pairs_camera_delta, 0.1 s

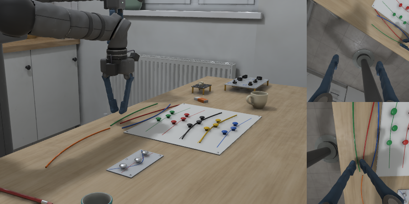R -111 22 1137, 0 97 26, 92 10 -39, 13. L -141 -243 1381, -1 96 26, -19 26 -95, 124. Camera 1165, 1 -96 -26

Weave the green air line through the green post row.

R: position x=-5 y=+2 z=+3 rotation rx=+0.4 ry=-0.1 rz=+0.6 | L: position x=+0 y=+0 z=+0
